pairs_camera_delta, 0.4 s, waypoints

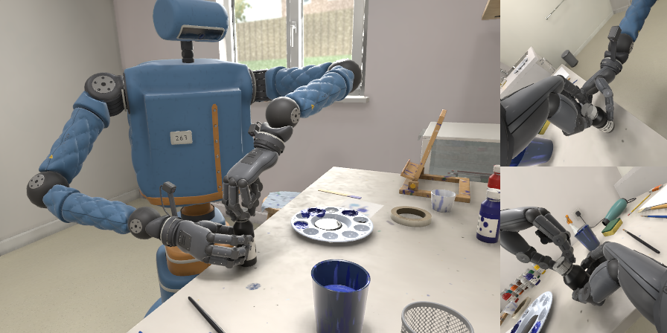R -17 152 722, 93 9 34, 31 24 -92, 36, tips 15 16 124, 25 68 125, 6 69 125, -14 68 121. L -13 95 707, 4 96 27, 74 -21 64, 13, tips 15 -29 123, 25 -67 126, 6 -50 122, -14 -43 56. Camera 404, -4 -96 -27

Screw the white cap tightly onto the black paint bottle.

R: position x=+1 y=+2 z=+0 rotation rx=+0.2 ry=-0.4 rz=+0.2 grip=-15 thumb thumb_x=+4 thumb_y=+32 thumb_z=-8 index index_x=-1 index_y=-15 index_z=-4 middle middle_x=+0 middle_y=-7 middle_z=-2 ring ring_x=+0 ring_y=-2 ring_z=+0 | L: position x=-1 y=+1 z=+2 rotation rx=+0.1 ry=+0.4 rz=+0.2 grip=+10 thumb thumb_x=+1 thumb_y=+6 thumb_z=-1 index index_x=+1 index_y=-7 index_z=-1 middle middle_x=+0 middle_y=-12 middle_z=+1 ring ring_x=+0 ring_y=+1 ring_z=+2
